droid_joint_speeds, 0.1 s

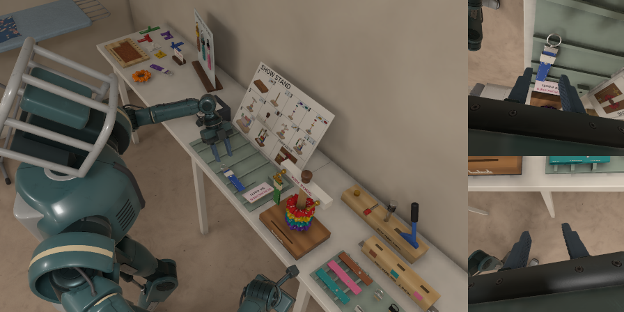R joints 84 53 -111 104 -111 37 20, 502 -180 872, 37 35 -86, 66 -75 -1, 50. L joints 1 51 5 99 76 -87 -59, 412 375 873, 20 -43 -88, 90 43 0, 43. Torso joints 429. Base. Camera 311 -629 1932, 10 68 -72, 99 -15 -1

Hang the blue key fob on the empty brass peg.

[0.00, 0.01, 0.00, 0.00, 0.01, -0.01, -0.02, 0.55, 0.00, 0.00, 0.00, 0.02, -0.01, 0.00, 0.02, 0.61, 0.000, -0.047, 0.016, -0.15]
